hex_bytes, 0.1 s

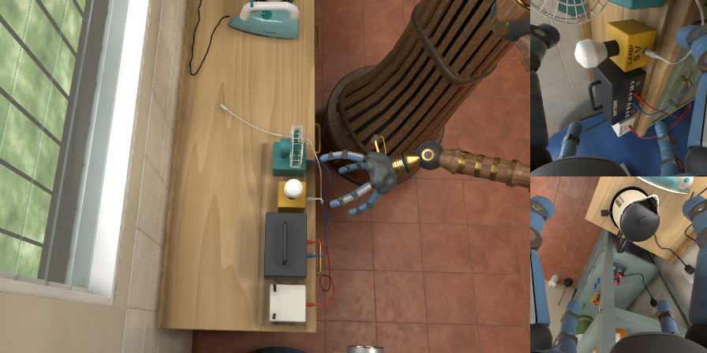R 115 1113 1331, -5 100 -2, -95 -4 31, 195, tips 0 -110 179, 109 0 179, 0 109 179, -109 0 179. L 246 1385 416, -84 52 -16, 26 64 72, 186, tips 0 102 179, 104 0 180, 0 -104 179, -103 0 179. Base. Camera 1560, 1 95 31, 100 -1 0

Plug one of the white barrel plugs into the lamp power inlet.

8008008008008008000008008008008008008008008008008008008007F380F81F83281D8CC2198007DD7F47D58007F680082E7F68388007F6800800800
